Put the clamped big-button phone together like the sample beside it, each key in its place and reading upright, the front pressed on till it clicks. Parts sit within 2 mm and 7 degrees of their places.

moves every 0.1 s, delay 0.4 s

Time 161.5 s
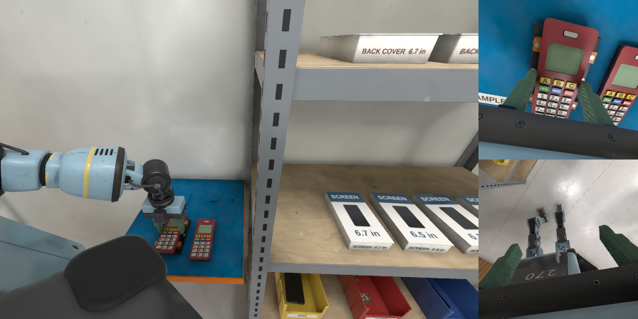C532 R557552240501600500577500437110e618533213 L445631352500600500600500495059e384547316 E539532

hold
L500499500500500500526
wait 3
L500497500
L500490500e499500498
L503481492
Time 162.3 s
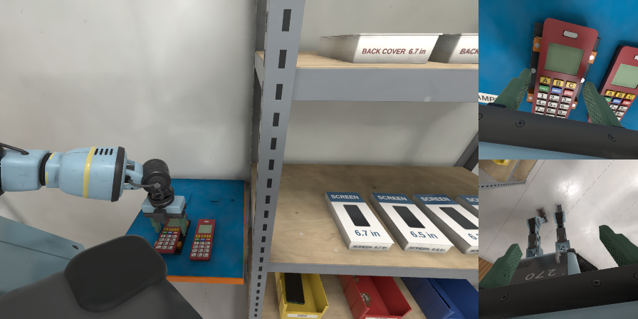C532 R557552240501600500577500437110e618533213 L446630352500600500600500495085e384547316 E539532

L508472477
L511463466
L513458463
L510465472
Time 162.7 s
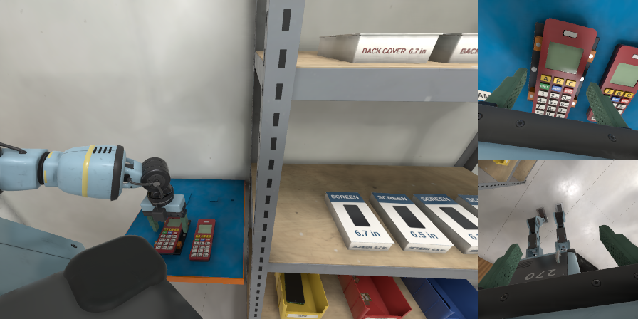C532 R556552240501600500577499437110e618533213 L445627352500600500600500496085e383545315 E539532

L505482487
L501495497
hold
hold
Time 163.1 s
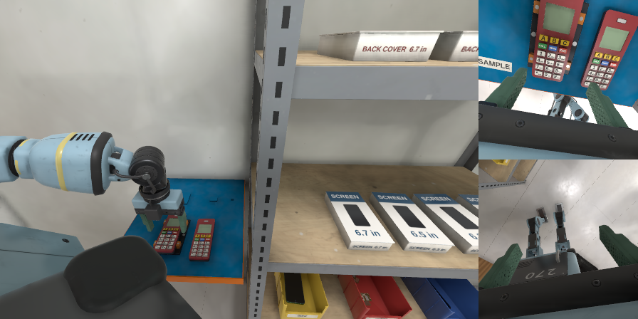C532 R556551240501600500577500437110e618533213 L450611338500600501600500495085e380537310 E539532

hold
hold
hold
hold
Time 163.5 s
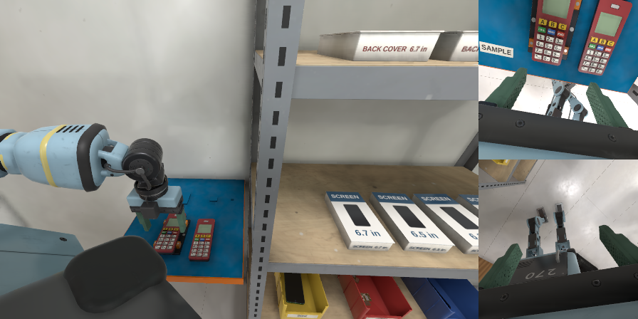C532 R556551240501600500577499437110e618533213 L451608336500600500600500496085e380537310 E539532

hold
hold
hold
hold
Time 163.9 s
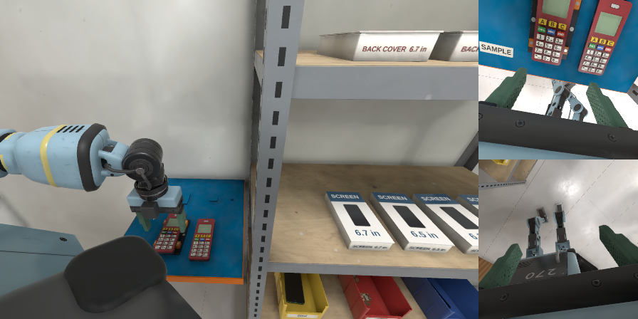C532 R556551240501600500577500437110e618533213 L451608336500600500600500496085e380537310 E539532

hold
hold
hold
hold
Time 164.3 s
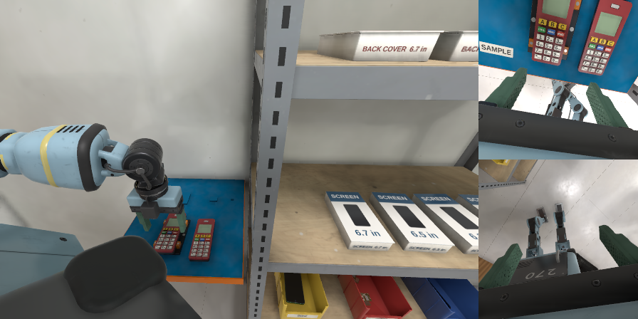C532 R556551240501600500577500437110e618533213 L451608336500600500600500496085e380537310 E539532

done
